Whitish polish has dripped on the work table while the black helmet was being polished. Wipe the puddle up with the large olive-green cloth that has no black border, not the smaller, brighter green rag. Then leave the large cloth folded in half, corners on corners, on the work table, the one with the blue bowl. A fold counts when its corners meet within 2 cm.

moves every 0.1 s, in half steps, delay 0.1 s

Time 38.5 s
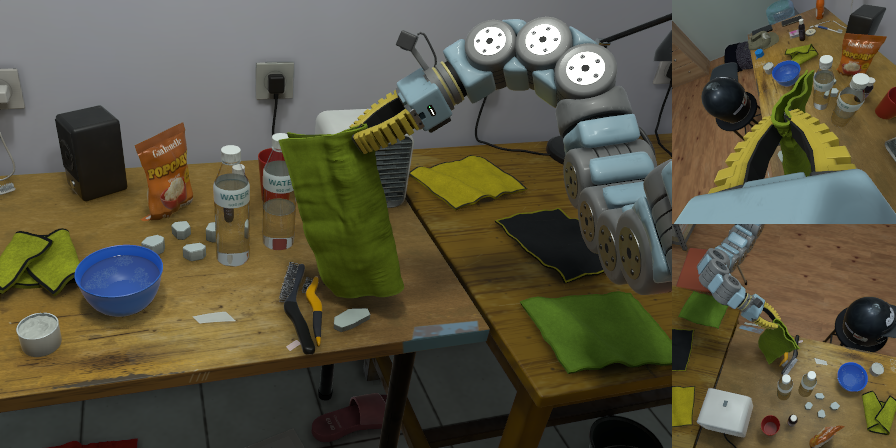C534 R517603463419558486483500599003e594591428

hold
hold
hold
hold
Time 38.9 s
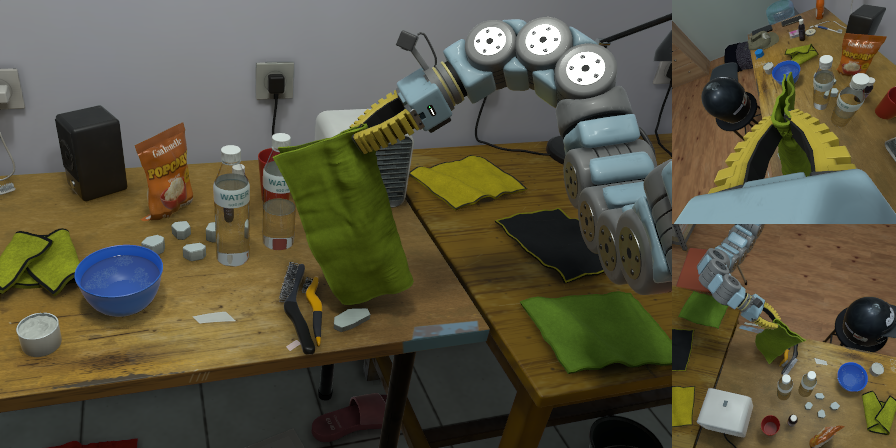C534 R517603463419558486483500599003e594591428

hold
hold
hold
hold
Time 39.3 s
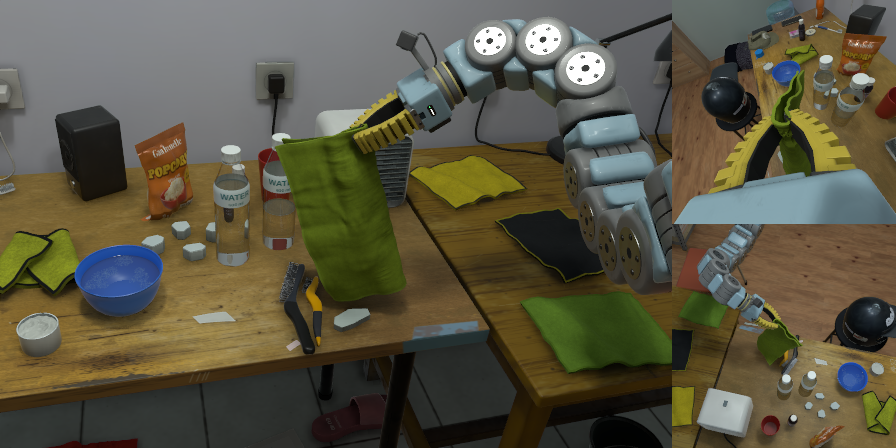C534 R517603463419558486483500599003e594591428

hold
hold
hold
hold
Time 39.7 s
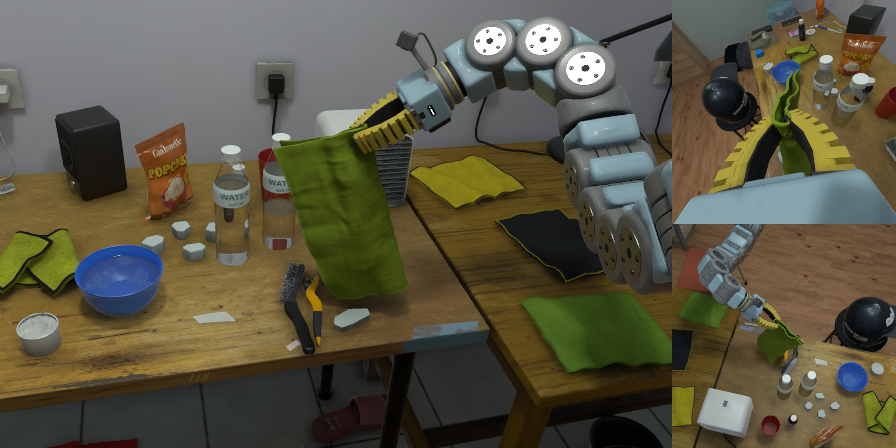C534 R517603463419558486483500599003e594591428

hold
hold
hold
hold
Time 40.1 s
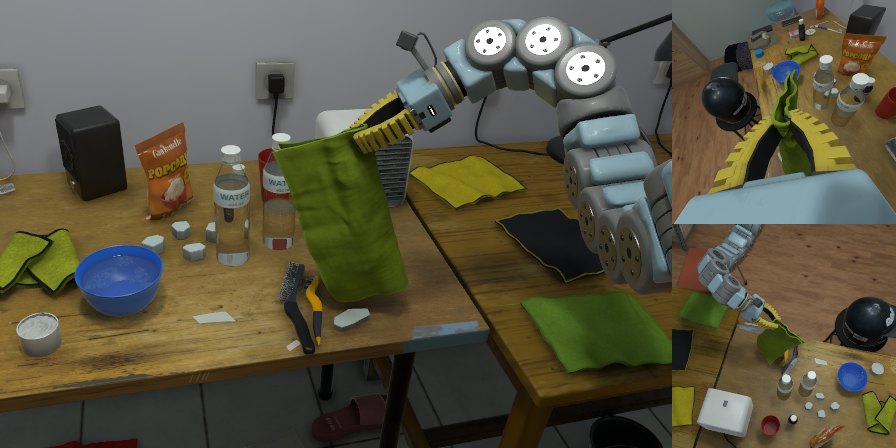C534 R517603463419558486483500599003e594591428

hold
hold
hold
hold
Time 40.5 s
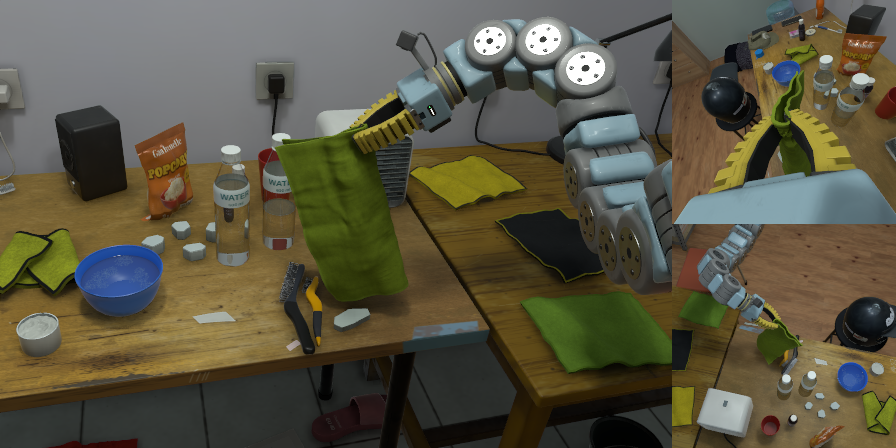C534 R517603463419558486483500599003e594591428

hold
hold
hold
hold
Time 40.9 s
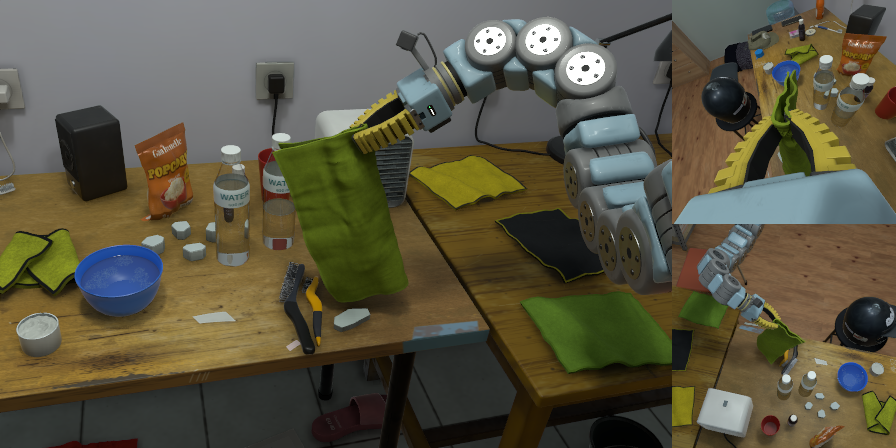C534 R517603463419558486483500599003e594591428

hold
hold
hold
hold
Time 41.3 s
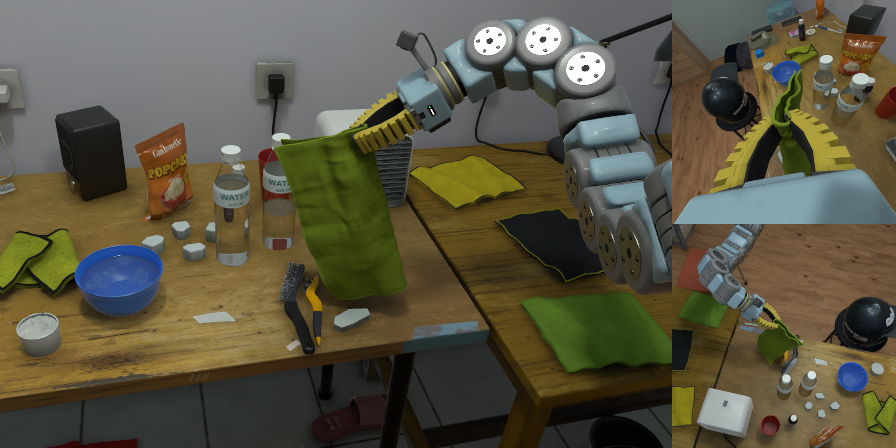C534 R517603463419558486483500599003e594591428

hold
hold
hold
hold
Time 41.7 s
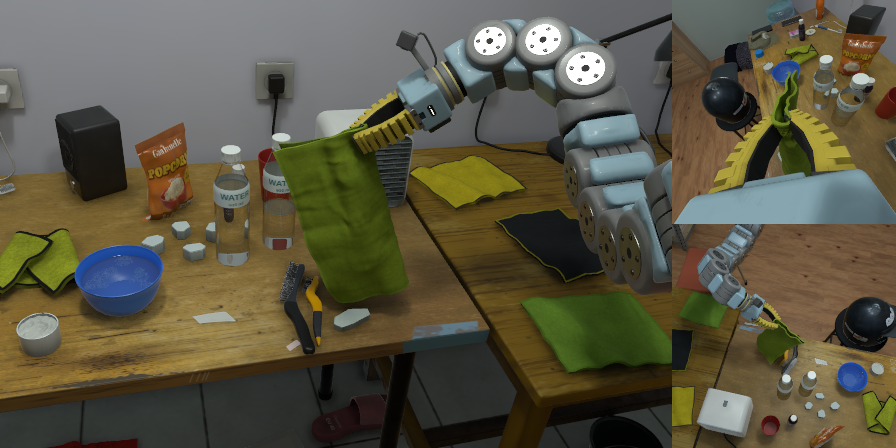C534 R517603463419558486483500599003e594591428

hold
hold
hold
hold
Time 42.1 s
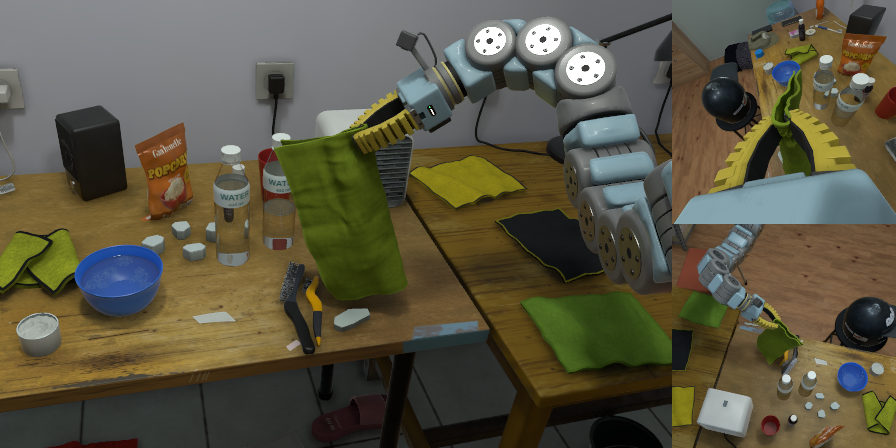C534 R517603463419558486483500599003e594591428

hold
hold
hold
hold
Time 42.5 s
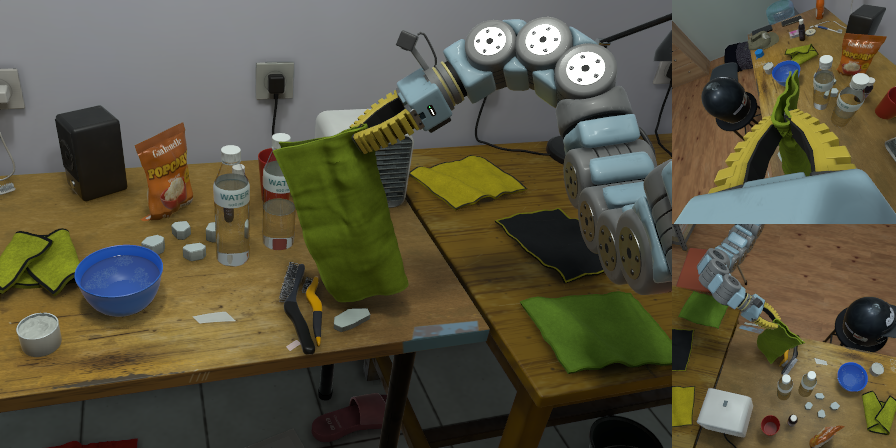C534 R517603463419558486483500599003e594591428

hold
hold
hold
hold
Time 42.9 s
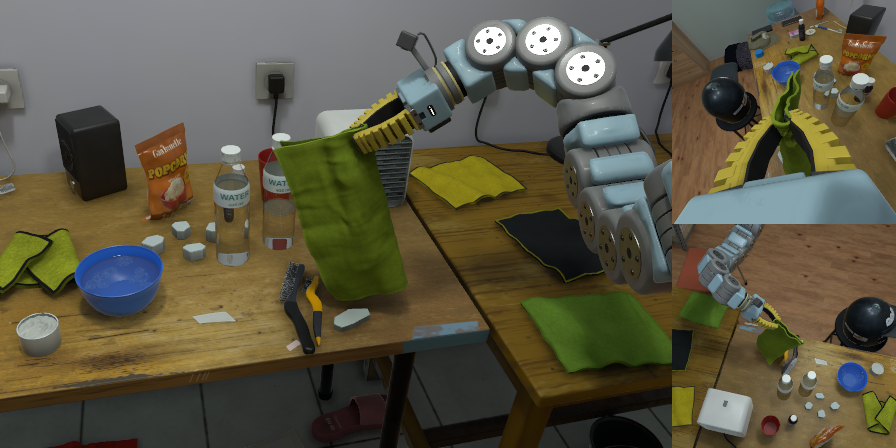C534 R517603463419558486483500599003e594591428

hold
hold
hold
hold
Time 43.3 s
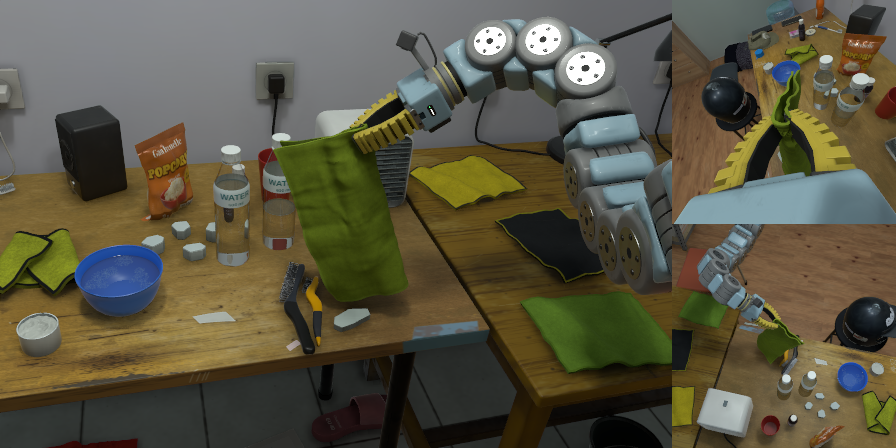C534 R517603463419558486483500599003e594591428

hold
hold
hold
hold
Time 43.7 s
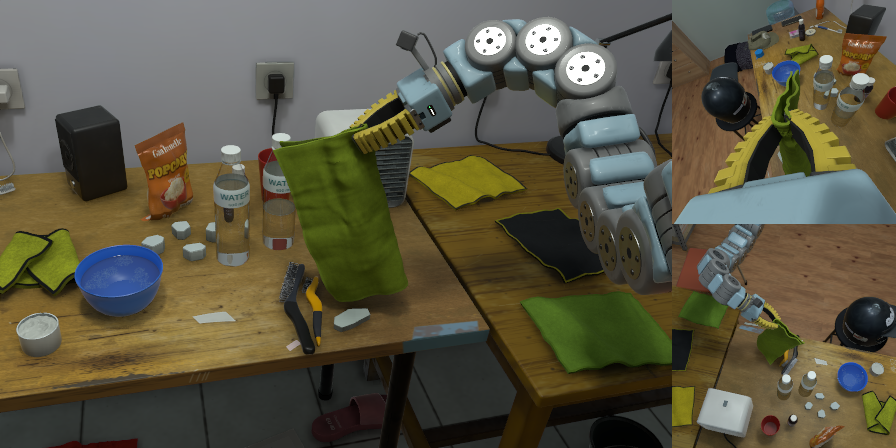C534 R517603463419558486483500599003e594591428

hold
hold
R510498493
R519498483500498500500e526500491
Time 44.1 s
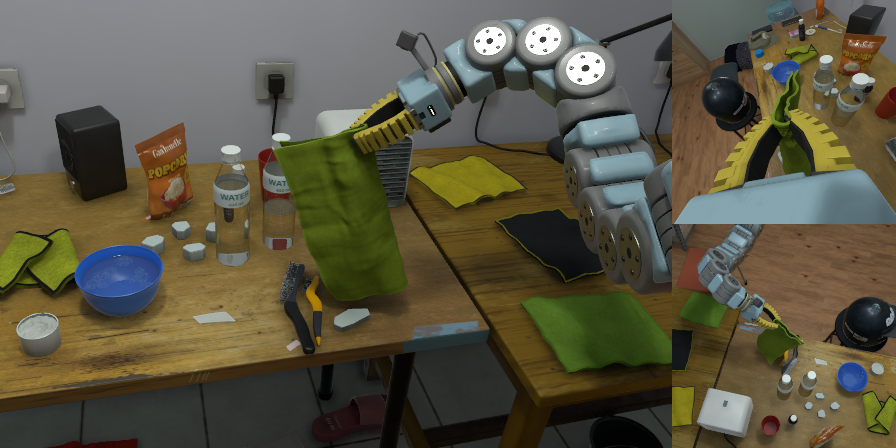C534 R517603463419558486483500599003e594591428

R536498470e549498483
R550494461500498502500e567496474
R566494451500496502500e584488468
R573492442500494500500e596478459
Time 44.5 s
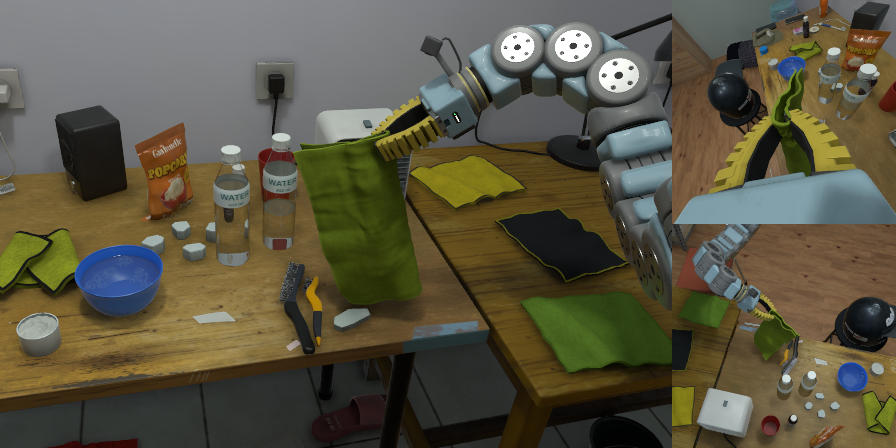C534 R527602456419557486482500598003e604591424

R577492438e596474453
R577492438498496500500e585482449
R573490438498494500500e577484448
R567490438e571480446
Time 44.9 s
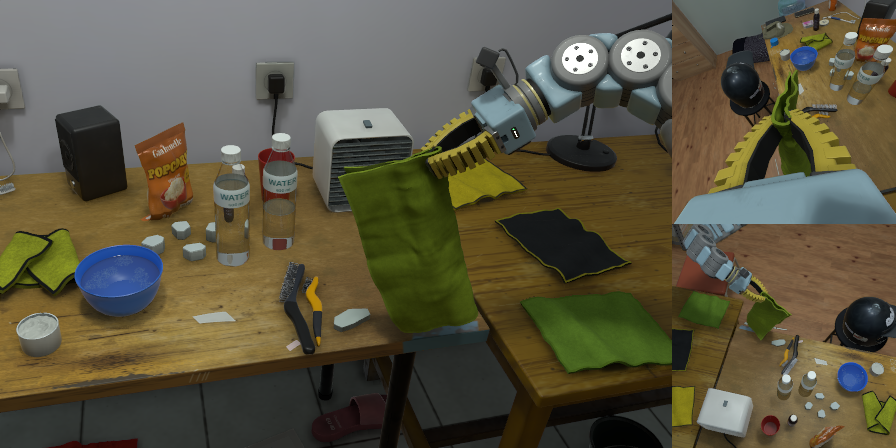C534 R543600442420558484480499598003e625586413

R559494439e561488443
R549494439498496502500e547498445
R537492446
R528494456
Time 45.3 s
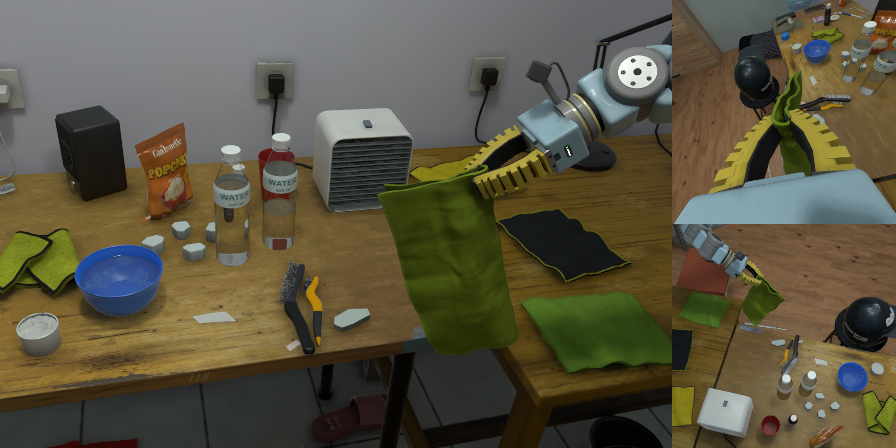C534 R555598429420558483479500598003e639583400

R518496467
R513498479
R508500492
R502500498
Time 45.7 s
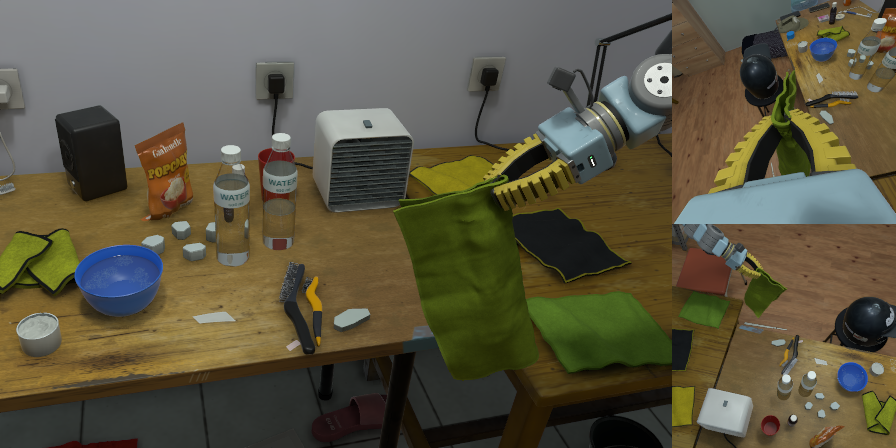C534 R559598422420557482478500598003e643583393

hold
hold
hold
hold
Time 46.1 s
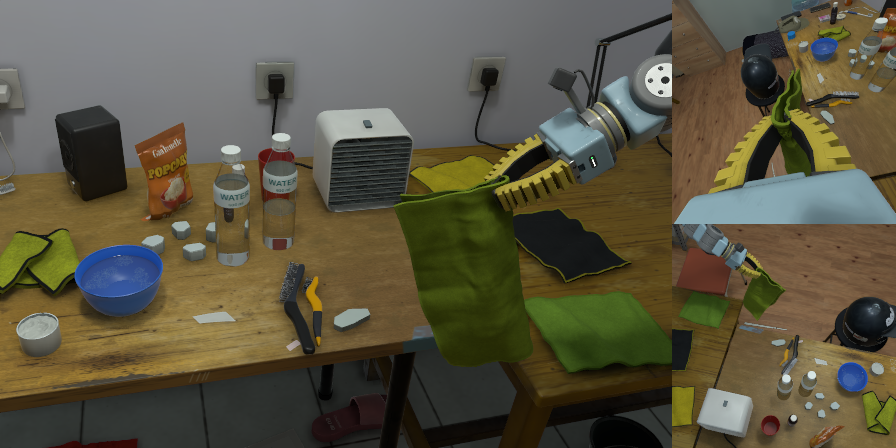C534 R559598422420557482478500597003e643583393

hold
R500504500
R500516500e502514500
R500530498e502528500
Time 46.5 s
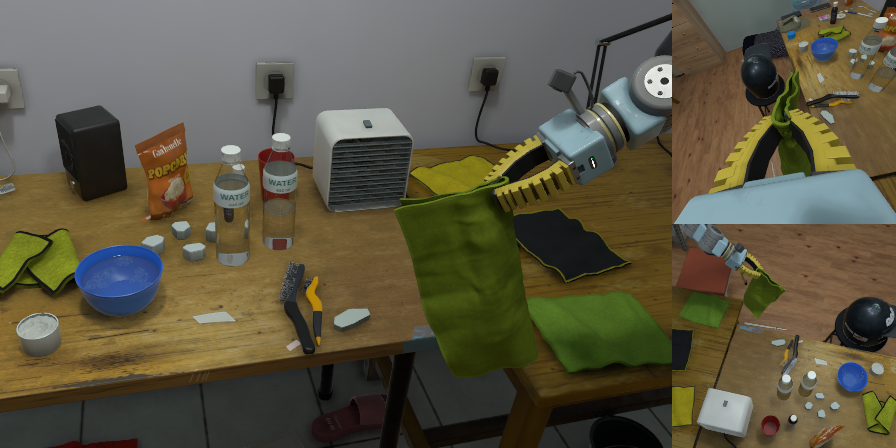C534 R559598422420557482478500597003e643584393

R500540498e500540500
R500548500e498546498
R500548500e498546498
R500544500e500542498
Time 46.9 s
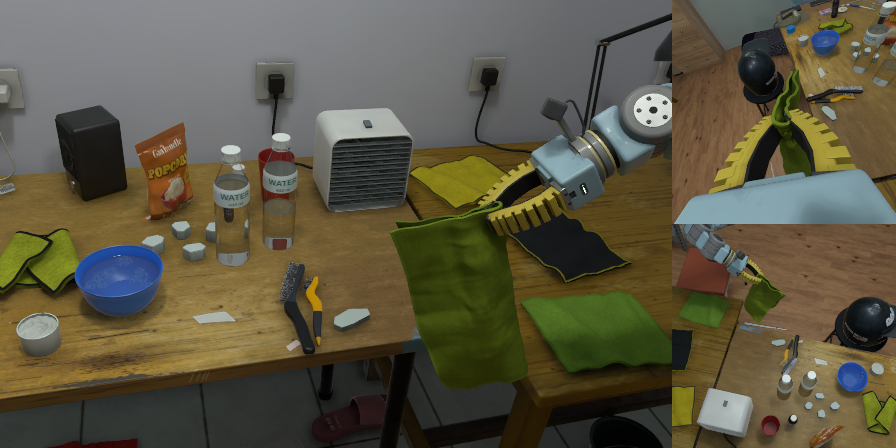C534 R559608422420557481478500597003e643592393

R500542502e500540500
R502540500e500540500
R500534500e500536502
R500534500e500536502
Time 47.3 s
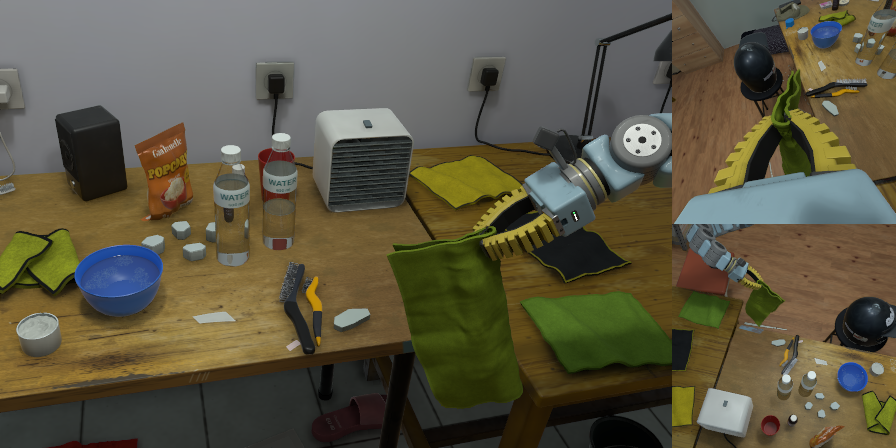C534 R559618422420557482478500597003e643601393

R500538500e500538500
R500540500e500538500
R500538500e500538500
R500536500e500538500
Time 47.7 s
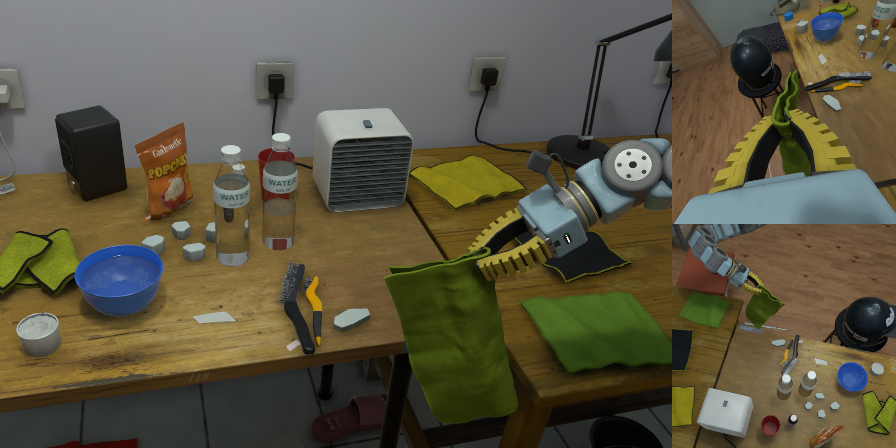C534 R559626422420557482478500597003e643610393

R500530500e502534504
R500518500e502524506
Re502510504
hold
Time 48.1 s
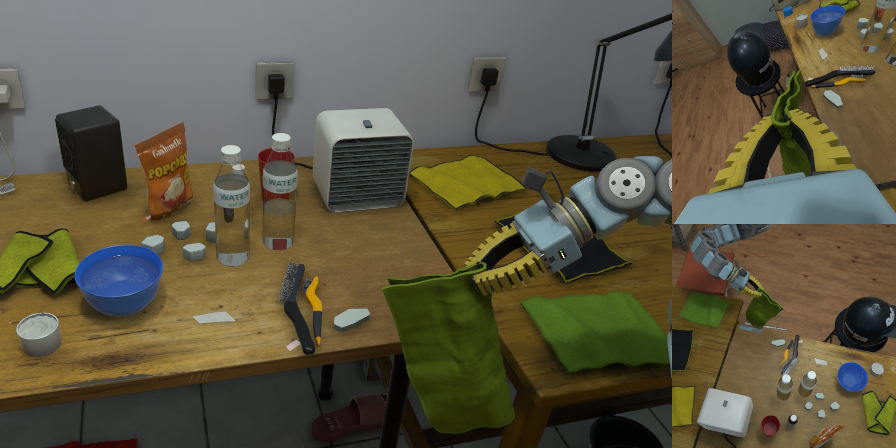C534 R559631422420557482478500597003e643617393

R500502500
hold
hold
hold
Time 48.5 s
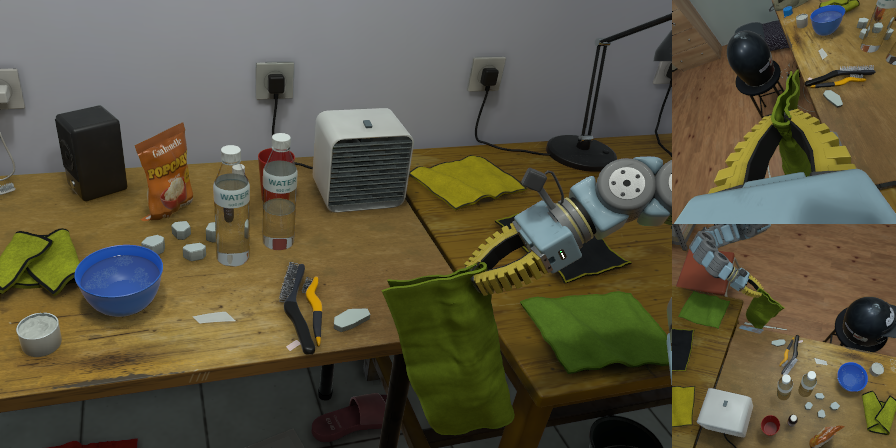C534 R559631422420557482478500597003e643617393

hold
hold
hold
R500500502
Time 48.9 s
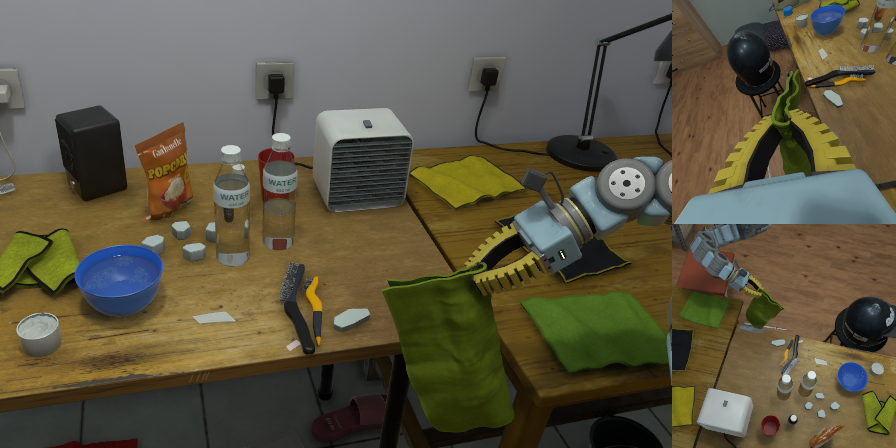C534 R559631422420557482478500597003e643617393

R498502508
R495504518
R492508532
R490510545
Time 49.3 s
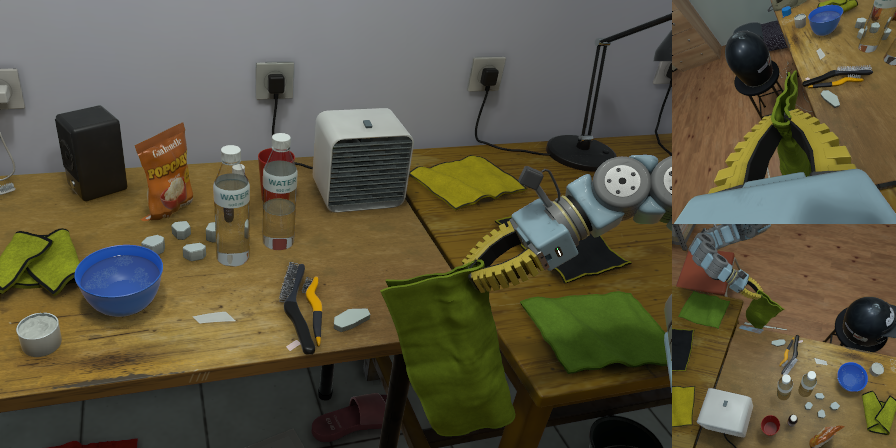C534 R558632425420557481478500597003e643617395

R487514559e482488541
R484514571e479482549
R484514575
R484516575504502498500
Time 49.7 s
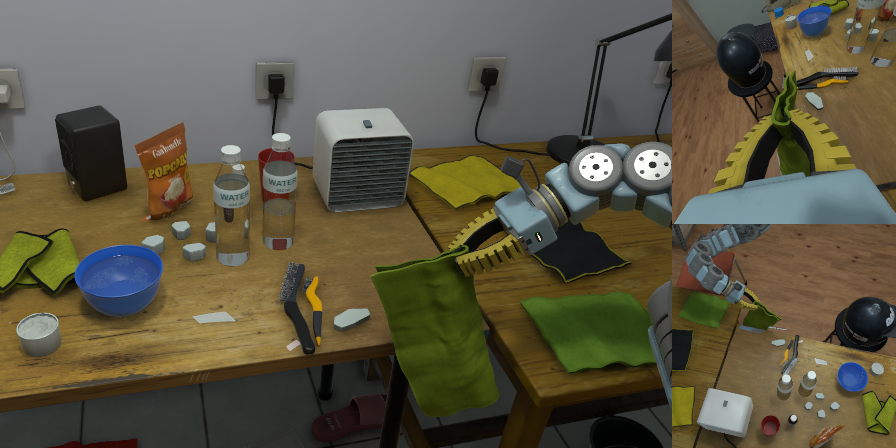C534 R555635439420557481477501597003e638616405

R484516575
R484518575
R486518577
R486516575
